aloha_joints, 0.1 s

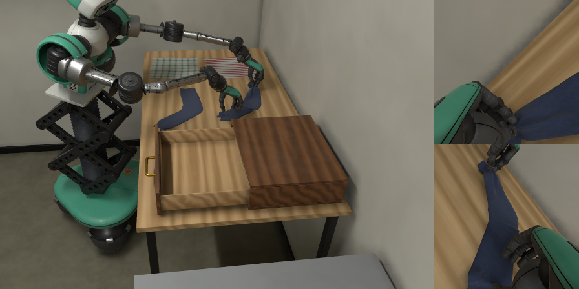R joints 85 5 -69 49 70 -57 -8, 679 53 46, -1 0 -100, 69 73 -1, 39, tips 15 20 124, 21 74 125, 4 74 126, -13 74 121, -27 76 109. L joints 86 33 -70 47 56 -56 29, 749 331 39, -1 1 -100, -98 -21 0, 0, tips 16 -39 125, 22 -53 126, 4 -50 125, -12 -47 122, -27 -49 110. Torso joints 192. Base. Camera 993 -1452 967, -19 78 -59, 97 25 2
[1.497, 0.581, -1.228, 0.814, 0.977, -0.982, 0.503, 0.00, 0.016, -0.039, 0.125, 0.022, -0.053, 0.126, 0.004, -0.050, 0.125, -0.012, -0.047, 0.122, -0.027, -0.049, 0.110, 1.482, 0.093, -1.205, 0.848, 1.226, -0.995, -0.145, 0.41, 0.015, 0.020, 0.124, 0.021, 0.074, 0.125, 0.004, 0.074, 0.126, -0.013, 0.074, 0.121, -0.027, 0.076, 0.109, 0.192, 0.000, 0.000, 0.000]

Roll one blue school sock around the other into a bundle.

[1.497, 0.581, -1.227, 0.813, 0.977, -0.981, 0.503, 0.00, 0.018, -0.063, 0.114, 0.020, -0.040, 0.120, 0.005, -0.044, 0.122, -0.012, -0.048, 0.122, -0.027, -0.049, 0.110, 1.477, 0.089, -1.205, 0.839, 1.226, -0.990, -0.151, 0.41, 0.015, 0.020, 0.124, 0.021, 0.074, 0.125, 0.004, 0.074, 0.126, -0.013, 0.073, 0.121, -0.027, 0.076, 0.109, 0.192, 0.000, 0.000, 0.000]
